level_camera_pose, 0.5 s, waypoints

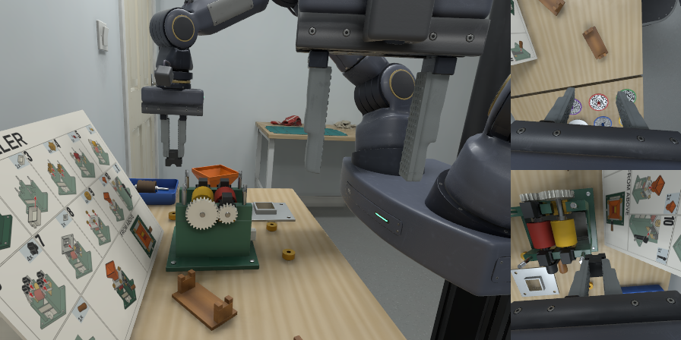R -153 149 642, -1 100 0, -99 -1 -14, 17. L 82 53 237, 0 100 0, 99 0 -12, 60. Base. Camera 345, 2 27 96, 100 -6 0
R462537411499600500401499486017 L521513309500600500599500488060 B500500500

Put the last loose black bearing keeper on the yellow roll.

R479543393500600500401500486000
